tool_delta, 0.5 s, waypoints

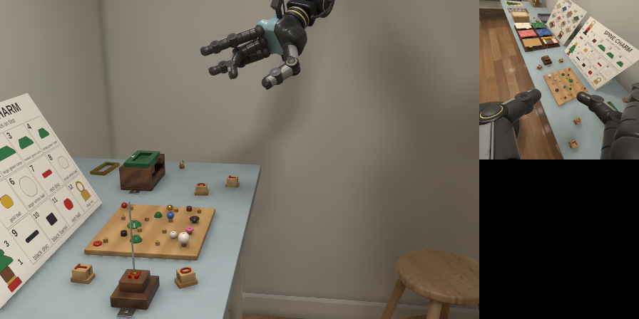R 25 153 1043, -54 58 -61, -80 -13 59, 65, tips 0 -45 171, 30 125 157, 0 43 174, -30 125 157. Base. Camera 1261, 0 31 95, 100 0 0

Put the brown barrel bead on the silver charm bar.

R500499499500500500501t500500500i500500500m500500500r500500500 B514500494
